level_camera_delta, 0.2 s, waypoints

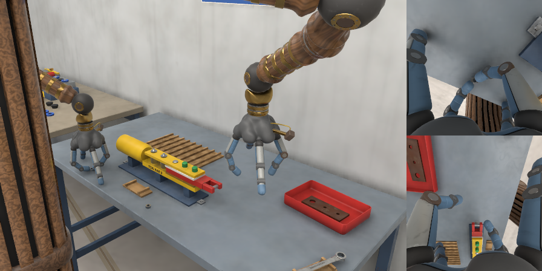R 151 534 1018, 0 100 0, -100 0 0, 79, tips 0 -50 179, 144 0 160, 0 49 179, -144 0 160. L -460 729 1398, 0 100 0, 86 0 51, 11, tips 0 16 162, 130 0 169, 0 -15 162, -130 0 170. Base. Camera 735, 0 38 92, 100 0 0

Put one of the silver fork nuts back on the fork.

R500500500500500500501t500500500i503500497m500501500r497500497 L508480498500495500489t500497498i492500505m500504498r508500505 B500500500
